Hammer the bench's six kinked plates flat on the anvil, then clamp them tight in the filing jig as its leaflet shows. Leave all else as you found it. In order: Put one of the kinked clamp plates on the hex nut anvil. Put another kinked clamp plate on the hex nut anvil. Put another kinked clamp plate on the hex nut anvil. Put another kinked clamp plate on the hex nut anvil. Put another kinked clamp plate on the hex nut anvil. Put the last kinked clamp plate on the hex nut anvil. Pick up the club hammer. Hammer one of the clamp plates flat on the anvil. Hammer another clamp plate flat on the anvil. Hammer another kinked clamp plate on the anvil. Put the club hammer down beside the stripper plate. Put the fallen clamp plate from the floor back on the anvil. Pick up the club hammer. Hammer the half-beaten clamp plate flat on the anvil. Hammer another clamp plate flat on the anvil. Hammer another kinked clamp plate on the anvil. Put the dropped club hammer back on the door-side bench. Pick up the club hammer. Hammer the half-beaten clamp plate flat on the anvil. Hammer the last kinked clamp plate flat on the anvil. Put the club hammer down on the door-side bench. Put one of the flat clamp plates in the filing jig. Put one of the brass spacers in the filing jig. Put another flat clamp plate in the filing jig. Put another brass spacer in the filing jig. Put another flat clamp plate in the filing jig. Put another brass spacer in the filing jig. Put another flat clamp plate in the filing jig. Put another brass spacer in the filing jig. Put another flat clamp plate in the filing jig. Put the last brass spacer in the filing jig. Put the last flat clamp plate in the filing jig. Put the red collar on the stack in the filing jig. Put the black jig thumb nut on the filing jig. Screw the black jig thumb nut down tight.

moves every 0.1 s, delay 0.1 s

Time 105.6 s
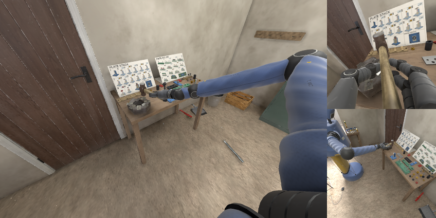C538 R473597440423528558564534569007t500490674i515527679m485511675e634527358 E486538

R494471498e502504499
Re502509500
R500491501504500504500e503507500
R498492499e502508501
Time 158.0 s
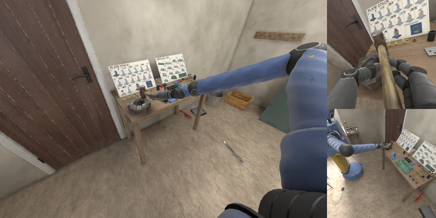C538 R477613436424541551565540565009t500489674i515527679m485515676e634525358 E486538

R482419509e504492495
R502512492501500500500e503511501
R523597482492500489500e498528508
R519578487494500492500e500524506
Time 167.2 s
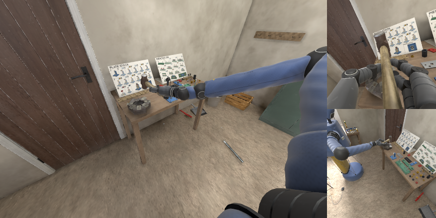C538 R480592426427523564567539563005t500493672i515531680m485511674e643527351 E486538

Re504509500
Re504510500
R497495500502500503500e503510501
R494493503498499504500e503510501
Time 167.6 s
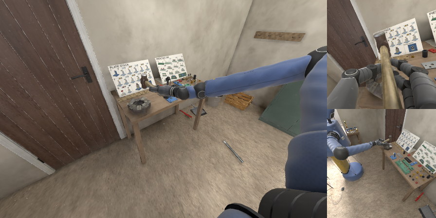C538 R479591426427524564567540563005t500493672i515531680m485511674e643527352 E486538

R497507500496498502500e506520500
R504531494496499499500e508526500
R511549488497500496500e505525501
R512552487497500495500e504521501
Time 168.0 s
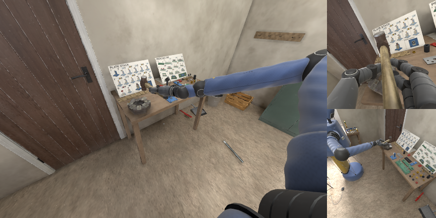C538 R481604425427533560568543559005t500493672i515531680m485511674e644532352 E486538

R511549487497500496500e502518502
R510550487497500496500e501519503
R501503497502500501500e503510499
R483425514510500510500e504492495
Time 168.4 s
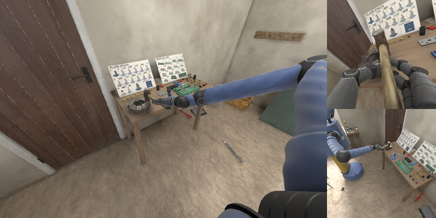C538 R484620421429539558570543557003t500492672i515528679m485508673e644537353 E486538

R476389522514500514500t500517491i500472491m500496499e504481494
R482419512t500514492i500466489m500492497e503489496
R503512492501500500500t500514492m500493497e504512499
R522596479491500490500e504528503
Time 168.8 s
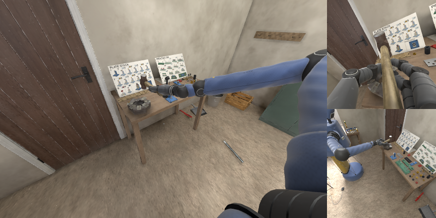C538 R478592427426527561566544561004t500494672i515532680m485509674e644530352 E486538

R518578484494500493500t500515492i500468489m500494497e503524503
R492463506507500506500e502501498
R477399517513500512500e503485495
R481419511511499510500e503490496
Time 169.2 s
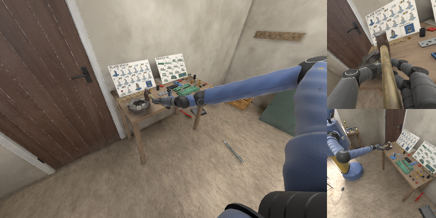C538 R480603425427531560568544559004t500494672i515533680m485510674e643531351 E486538

R502511492502499500500e504511499
R523597480492500490500e503529503
R519578484e504524502
R492461507506500507500e504501497
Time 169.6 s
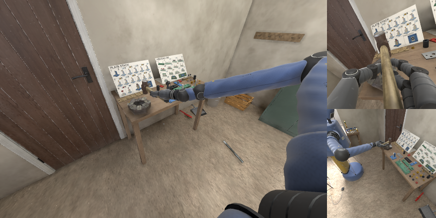C538 R484617422428538558570543558003t500494672i515532680m485507674e644536353 E486538

R476398517513500512500e502483496
R481418511512500509500e501488497
R494475499506500504500e502504499
Re505510499
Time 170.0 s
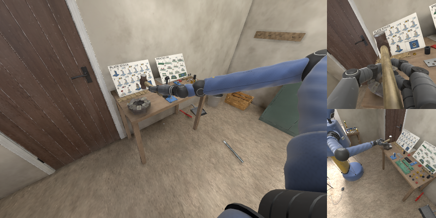C538 R478592427426526561566543562004t500494672i515532680m485509674e644530352 E486538

Re505510499
Re502508500
R498493497e502508500
Re502508500
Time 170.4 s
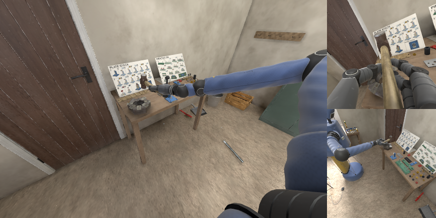C538 R478591427426526561566544561004t500494672i515532680m485509674e644529352 E486538

Re505509499
R498497507503500502500e498509503
R497500523503502501500e493507508
R495503541503504500500e483504515
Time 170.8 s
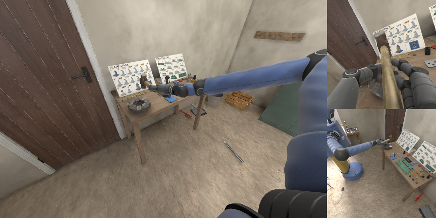C538 R478592432426527562567544561004t500494672i515532680m485509674e642529353 E486538

R494506552503506498500e474501520
R493506557503508497500e471502522
R494507558503509497500e467502523
R495516552503507498500e469510522
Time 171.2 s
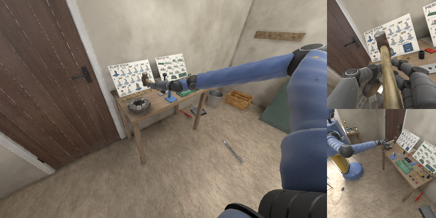C538 R476596452433531567574540555004t500494672i515532680m485509674e629526362 E486538

R496531541503505499500e475521520
R498544525503503500500e480533518
R499549510504502501500e486536514
R500547500e492537510
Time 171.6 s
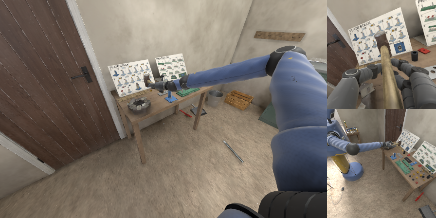C538 R475612468438535570578538550004t500494672i515532680m485509674e620534369 E486538

R500539497e493533508
R500528498e495526506
R499519498e497523504
R499510498e500517502
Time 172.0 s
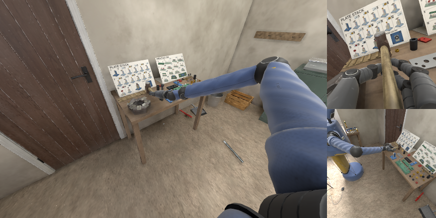C538 R475630468439535571578538549004t500494672i515532680m485509674e617542371 E486538

Re501512501
Re501507500
Re501506500
Re502506500
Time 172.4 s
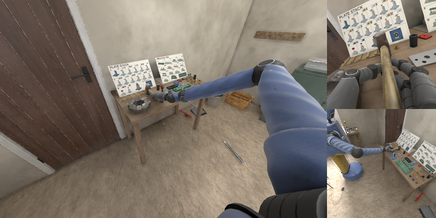C538 R475631468439534571578538549004t500494672i515532680m485509674e617544371 E486538

Re502506500
Re502505500
R500496498503500502500
hold
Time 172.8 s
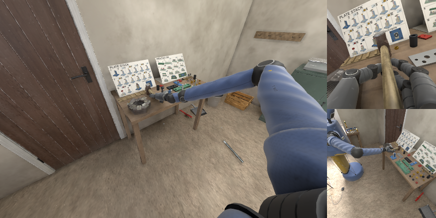C538 R475631468439533571578538550004t500494672i515532680m485509674e617544371 E486538

hold
hold
R499498499500500499500t500509495i500479494m500496498
Rt500502500i500496500m500499500
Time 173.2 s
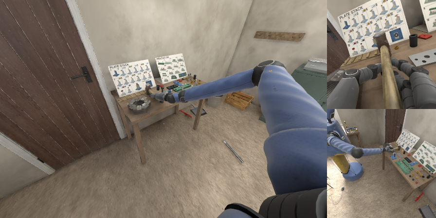C538 R475630468439535571579538549004t500494672i515532680m485509674e617543372 E486538

Rt500499500i500501500m500501500
Rt500498500i500502500m500503500
Rt500496500i500503500m500504500
Rt500490501i500504499m500509501
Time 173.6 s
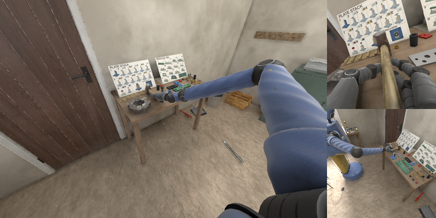C538 R475631468439535571578538549010t500491673i515536681m485511675e617543372 E486538

Rt500477503i500510498m500522503
Rt500477503i500508498m500527502
Rt500482502i500502498m500526501
Rt500491501i500496499m500512501
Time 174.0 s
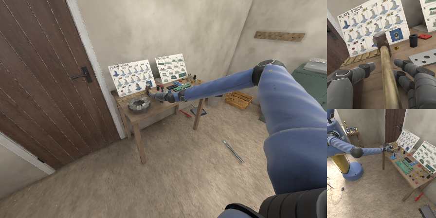C538 R475631468439534571578538549053t500466676i515543678m485540677e617544372 E486538

Ri500493500m500500501
Ri500494500m500494501
hold
Rm500496500
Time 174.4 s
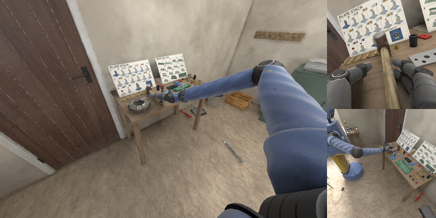C538 R475631468439534571578537549051t500464676i515537678m485538679e617544372 E486538

Rm500496500
Rt500499500m500496499
hold
hold
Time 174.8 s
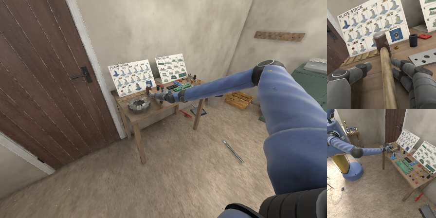C538 R475631468439534571578537549050t500463676i515536678m485536678e617544372 E486538

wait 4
Rm500498500
hold
R500499500
R501499500500500499500
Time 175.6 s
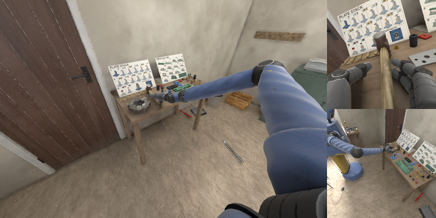C538 R475631468439534571578537549049t500463676i515536678m485534678e617544372 E486538

Rm500499500
Rm500501500
hold
R499499499t500501500i500498500m500499500
R501503497502502500500t500503500i500497500m500497500
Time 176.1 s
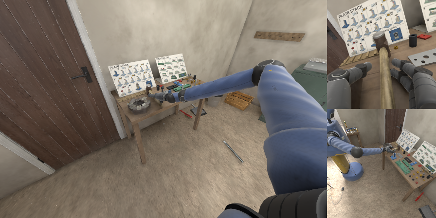C538 R475631469439534571579537549049t500463676i515536678m485534678e617543372 E486538

R505509496504506501500t500500501i500499500m500499500
R506509496504506501500t500505499i500495499m500496499
R503504497t500501500i500499500m500500501
Ri500499500m500501500
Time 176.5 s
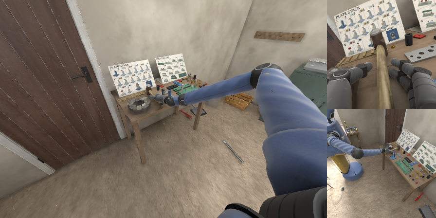C538 R477634468443531576581536546042t500467676i515532678m485531678e617547372 E486538

R499499499
Rt500501500i500498500m500498500
Rt500504500i500495500m500496500
Rm500496500
Rt500504500i500495500m500495500
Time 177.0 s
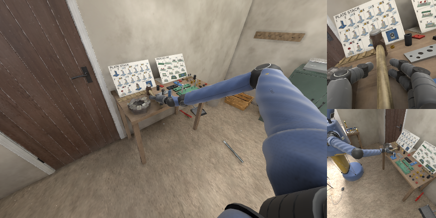C538 R477634468443531576581535546037t500469676i515529678m485529678e617548372 E486538

Rt500504500i500495500m500495500
Rt500504500i500495500
Rt500504500i500495500m500495500
Rt500504500i500495500m500496500
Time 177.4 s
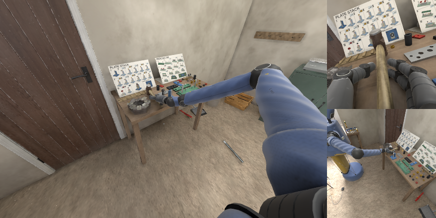C538 R477634468443531576581536546027t500474676i515523678m485524678e617548372 E486538

Rt500504500i500495500m500496500
Rt500504500i500495500m500495500
Rt500504500i500499500
Rt500501500m500495500
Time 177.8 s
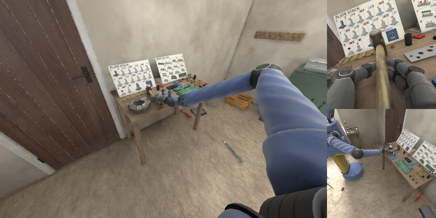C538 R477634468443531576581536546019t500478676i515520679m485518678e617548372 E486538

Rt500499500m500495500
Rm500495500
Rt500501500i500498500m500500499
Rt500504499i500496499m500499499
Rt500506499m500498499
Rt500505498i500495498m500496499
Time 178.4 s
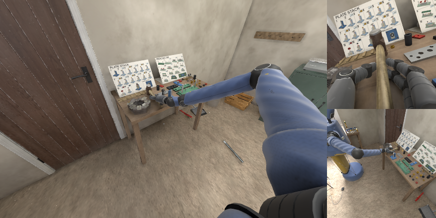C538 R477634468443531576581536546015t500479676i515519678m485514678e617548372 E486538

hold
Rt500505498i500494498
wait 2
Rt500507498i500494498m500496498
Rt500513496i500489497m500491497
Rt500518493i500485494m500487495
Rt500518493i500484494m500487495
Rt500518492i500483493m500487494
Rt500519492i500482493m500487494
R500496498m500486494
R500484498t500520491i500481493
R500469498500499501500t500521490i500480492m500485493
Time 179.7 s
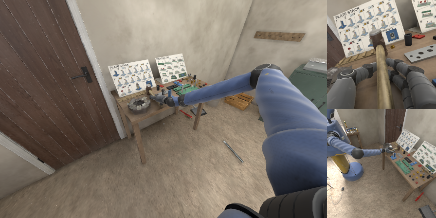C538 R477634468443531576581536546012t500481676i515519678m485513677e617547372 E486538

R500453498500497501500t500523489i500478491m500484493e512476492
R499437498502495502500t500524488m500482492e515470489
R499430492503494503500
R500436483503494504500
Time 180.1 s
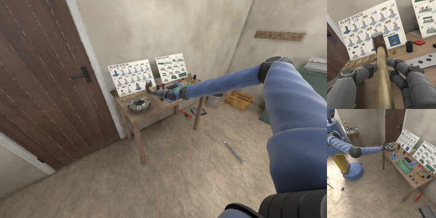C538 R478613466439533572579537550011t500482676i515520678m485513677e623534367 E486538

R502447471503493504500
R503460459503493504500e529493480
R503470451503493504500e528498480
R502476449503494504500e527502481
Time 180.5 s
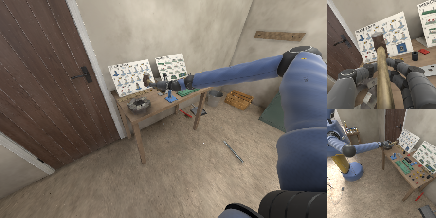C538 R479598453433532567574539555011t500482675i515520678m485513677e634527358 E486538

R502481452503495504500e523505483
R501483458503496504500
R501485467503497503500
R500488474503498503500
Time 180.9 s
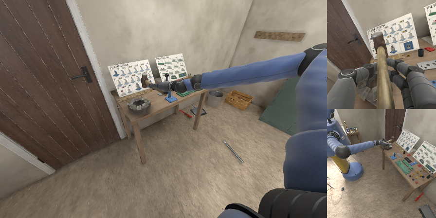C538 R480592435428532562570540560011t500482675i515520678m485513677e642526352 E486538

R500491485
R499495493503499503500
Rt500521490i500475490m500481491
hold
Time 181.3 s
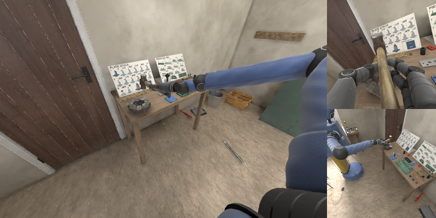C538 R480591430428532561569540561011t500484675i515522679m485514678e644526351 E486538

R499495498504500504500
R499495498505500505500
hold
hold
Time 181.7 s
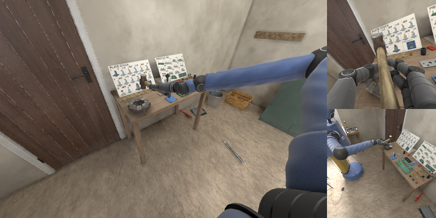C538 R480591430427530562568540561011t500484675i515522679m485514678e644527351 E486538

hold
hold
R498495498504499504500
hold
hold
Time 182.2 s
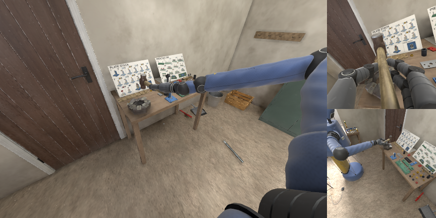C538 R480591430426528562567540562011t500484675i515522679m485514678e644528351 E486538

hold
R496495496505504501500
R497506492505507497500e489493508
R509563482497505491500t500519491i500474489m500479490e488506511
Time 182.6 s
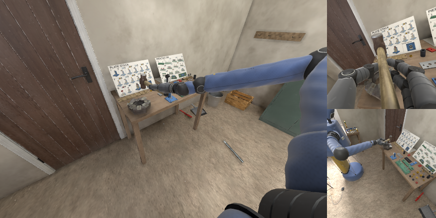C538 R480594428432531566573536558011t500484675i515522679m485514678e642525352 E486538

R520604475491502488500e493525511
R507531492498500498500e502518502
R483416515512500512500t500521489i500476490m500482491e506492493
R480405516512500512500e504485493
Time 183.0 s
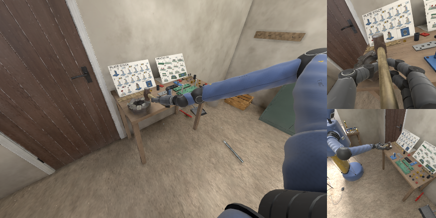C538 R481602427433535566574536557011t500485674i515522679m485514678e640526353 E486538

R490460502507500506500e504500497
R512562485495500494500e503525504
R523607479489500489500e501534508
R508531493498500499500e504517501
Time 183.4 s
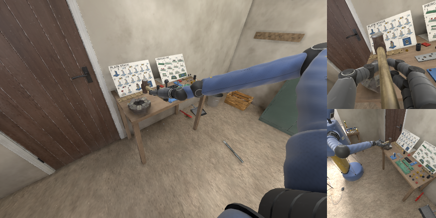C538 R485618424436543564576534555010t500485674i515523679m485513677e640529355 E486538

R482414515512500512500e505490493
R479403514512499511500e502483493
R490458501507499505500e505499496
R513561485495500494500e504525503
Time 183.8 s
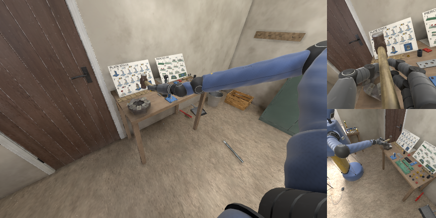C538 R480592428432530567573536558009t500486673i515524679m485513677e641524354 E486538

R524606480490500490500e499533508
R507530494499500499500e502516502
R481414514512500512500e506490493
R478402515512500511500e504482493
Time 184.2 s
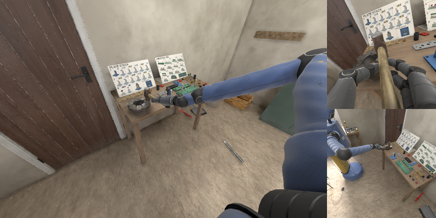C538 R481602427433534566574536556008t500487673i515525679m485510676e640526353 E486538

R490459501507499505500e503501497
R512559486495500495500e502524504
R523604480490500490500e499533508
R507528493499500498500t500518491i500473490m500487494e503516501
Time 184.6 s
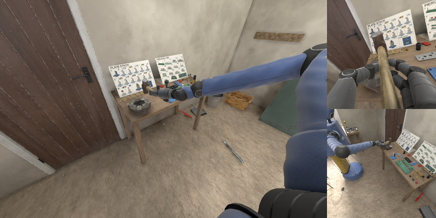C538 R485615424435542564576535555007t500487673i515525679m485509676e640529356 E486538

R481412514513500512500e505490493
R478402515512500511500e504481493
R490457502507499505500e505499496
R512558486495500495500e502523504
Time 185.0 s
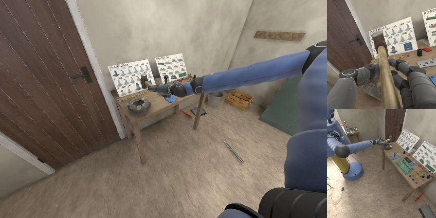C538 R480595428432531567573535558006t500488673i515525680m485508676e641524354 E486538

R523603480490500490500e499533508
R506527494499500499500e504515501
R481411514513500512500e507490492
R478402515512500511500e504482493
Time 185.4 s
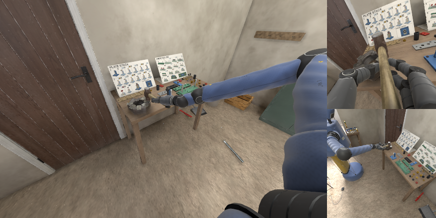C538 R480596428432531567573536557006t500488673i515526680m485508676e640526353 E486538

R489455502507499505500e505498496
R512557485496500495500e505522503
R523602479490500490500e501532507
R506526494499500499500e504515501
